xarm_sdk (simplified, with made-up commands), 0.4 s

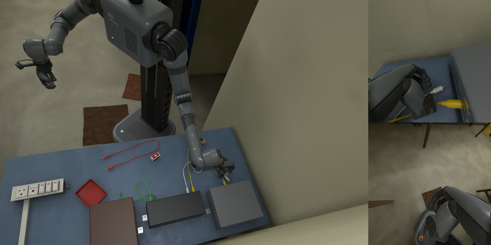R 438 -193 168, 7 56 -83, -6 -82 -56, 6, tips 17 30 108, 25 62 109, 6 44 75, -13 40 67. L 141 707 14, 19 29 -94, 97 -22 13, 6, tips 17 -30 108, 25 -63 109, 6 -44 75, -13 -40 66. Base. Camera 659 653 1049, -50 -24 -83, -62 77 15
right.set_servo_cartesian([438.4, -192.9, 168.2, -145.7, -1.1, -5.2])
right.set_gripper_position(54)
right.move_thumb(17.3, 30.4, 107.5)
right.move_index(25.3, 62.3, 109.0)
right.move_middle(5.6, 43.8, 74.9)
right.move_ring(-13.1, 40.3, 66.6)
left.set_servo_cartesian([140.5, 707.3, 14.0, 172.1, -19.1, 79.7])
left.set_gripper_position(57)
left.move_thumb(17.4, -30.2, 107.7)
left.move_index(25.4, -62.6, 109.1)
left.move_middle(5.6, -43.6, 74.7)
left.move_ring(-13.1, -40.4, 66.4)
base.move(0.0, 0.0, 0.0)

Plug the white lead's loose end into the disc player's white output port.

right.set_servo_cartesian([438.3, -192.5, 168.2, -145.7, -1.1, -5.2])
right.set_gripper_position(53)
right.move_thumb(17.5, 30.2, 107.5)
right.move_index(25.3, 62.5, 109.1)
right.move_middle(5.6, 43.3, 75.1)
right.move_ring(-13.3, 40.4, 66.2)
left.set_servo_cartesian([140.3, 707.5, -5.3, 172.2, -19.2, 79.6])
left.set_gripper_position(58)
left.move_thumb(16.5, -30.2, 107.7)
left.move_index(25.2, -62.0, 108.3)
left.move_middle(5.6, -43.7, 74.9)
left.move_ring(-13.3, -40.4, 66.5)
base.move(0.1, 0.0, 0.0)
